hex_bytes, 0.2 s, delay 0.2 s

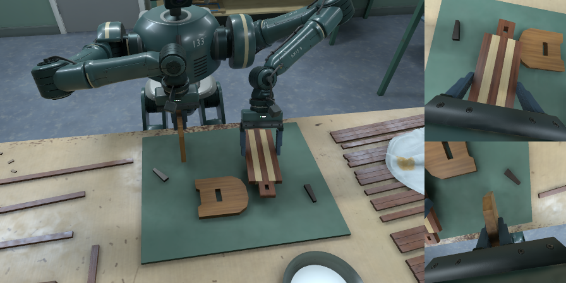R -92 611 659, 0 100 -1, -99 0 -15, 14. L 141 677 619, 2 87 -50, -100 0 -3, 90. Base. Camera 735, 0 72 70, 100 0 0

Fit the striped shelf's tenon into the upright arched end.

800800800800800800FFF7BA8B376E5F87FDB7D464800800800
